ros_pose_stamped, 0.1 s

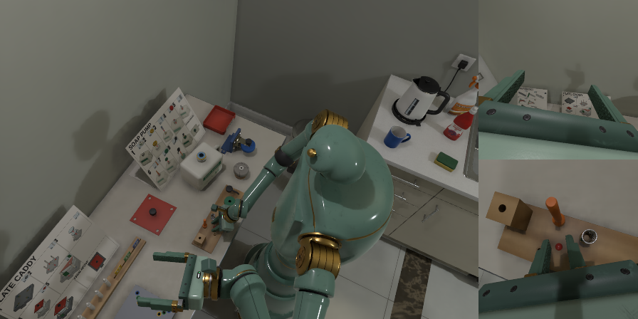R 376 -26 26, 50 14 -86, 28 -96 0, 27. L 424 412 748, 99 12 -7, 8 -92 -38, 110. Base. Camera 250 591 1578, 5 -54 -84, -98 -20 7
right_pose: {position: {x: 0.3758, y: -0.0261, z: 0.0265}, orientation: {x: -0.954, y: -0.135, z: -0.265, w: 0.038}}
right_gripper: {position: 0.0266}
left_pose: {position: {x: 0.4236, y: 0.4116, z: 0.7480}, orientation: {x: -0.724, y: 0.100, z: -0.660, w: 0.174}}
left_gripper: {position: 0.1100}
base: {forward: 0.0000, left: 0.0000, turn_left: 0.000}

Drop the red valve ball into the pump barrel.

right_pose: {position: {x: 0.3748, y: -0.0261, z: 0.0235}, orientation: {x: -0.954, y: -0.135, z: -0.265, w: 0.039}}
right_gripper: {position: 0.0216}
left_pose: {position: {x: 0.4235, y: 0.4115, z: 0.7482}, orientation: {x: -0.725, y: 0.100, z: -0.659, w: 0.174}}
base: {forward: 0.0001, left: 0.0001, turn_left: 0.000}
